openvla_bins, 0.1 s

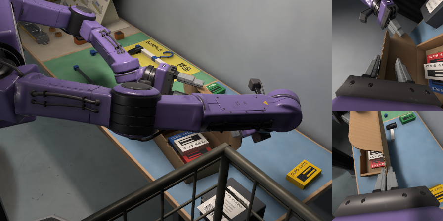R 190 55 1034, -30 26 92, 89 -27 37, 6. L 86 -52 1089, 95 30 -10, -21 84 50, 44. Base. Camera 1632, 1 -80 -60

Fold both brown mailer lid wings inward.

128 128 128 128 128 128 15 128 128 128 127 129 129 120 128 128 128
